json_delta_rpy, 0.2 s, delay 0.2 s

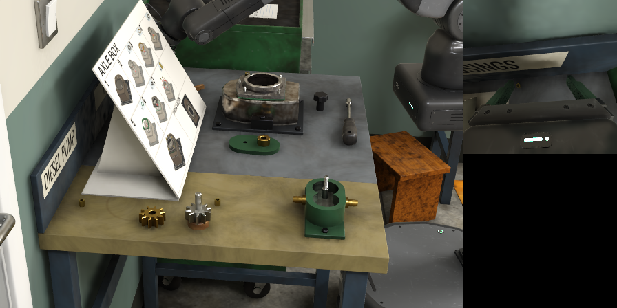R 874 -16 895, 63 -11 -77, -17 -99 0, 110. Base. Camera 775 1700 1608, -8 -87 -48, -100 8 2

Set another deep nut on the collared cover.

{"arm": {"position": {"x": 0.5, "y": 1.1, "z": -9.4}}}
